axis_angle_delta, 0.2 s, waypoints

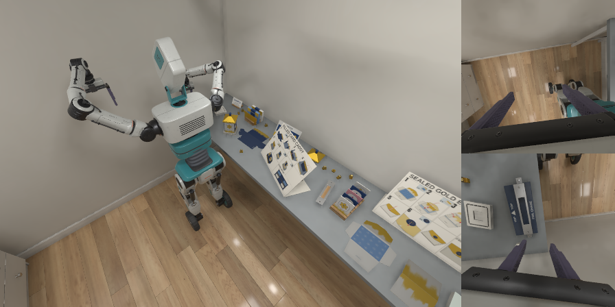R 542 -258 1000, 16 -4 -99, 27 96 0, 62. L 378 370 1266, 0 0 -100, 0 -100 0, 128. Base. Camera -935 355 1909, 56 -40 -72, -61 -79 -3

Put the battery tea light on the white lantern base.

right position: 2.4 -3.1 -3.4; rotation: -0.19 -0.59 -0.78 2.6
left position: 0.0 0.0 0.0
base: 0.0 0.0 0.0
